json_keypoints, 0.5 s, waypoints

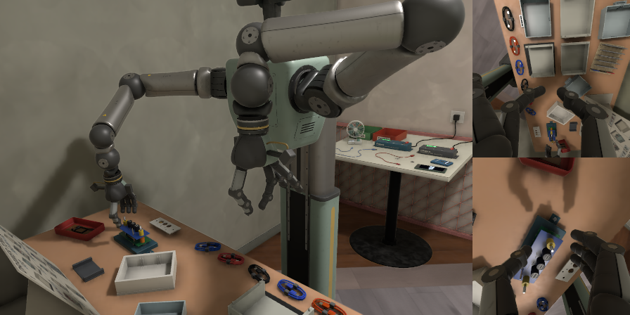R 483 -338 92, -11 -11 -99, -71 -69 16, 63, tips 0 -42 145, 23 40 146, 0 40 147, -23 40 147. L 415 323 345, 1 1 -100, 100 0 1, 18, tips 0 18 145, 23 -103 129, 0 -17 147, -23 -103 129. Base. Camera 814 805 645, -57 -76 -30, -79 61 -5
{"right": {"points": [496.7, -324.6, 210.3, 512.5, -309.2, 85.2, 453.4, -366.6, 98.5], "thumb": [0.0, -41.6, 144.9], "index": [23.0, 39.5, 146.2], "middle": [0.0, 39.6, 146.5], "ring": [-23.0, 39.9, 146.6]}, "left": {"points": [413.5, 322.4, 465.1, 433.8, 323.2, 345.4, 395.9, 323.1, 344.9], "thumb": [0.0, 18.5, 144.6], "index": [23.0, -102.9, 128.7], "middle": [0.0, -17.1, 146.8], "ring": [-23.0, -102.9, 128.7]}, "base": [0.0, 0.0, 0.000]}

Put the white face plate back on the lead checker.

{"right": {"points": [441.5, -315.1, 258.4, 467.2, -302.8, 134.5, 395.0, -344.7, 143.8], "thumb": [0.0, -42.0, 145.0], "index": [23.0, 39.7, 146.3], "middle": [0.0, 39.7, 146.6]}, "left": {"points": [413.3, 322.5, 465.1, 433.9, 323.3, 345.4, 395.6, 323.2, 344.9], "thumb": [0.0, 18.5, 144.5], "index": [23.0, -102.5, 128.3], "middle": [0.0, -17.8, 146.4], "ring": [-23.0, -102.5, 128.3]}, "base": [-0.1, 0.0, 0.000]}
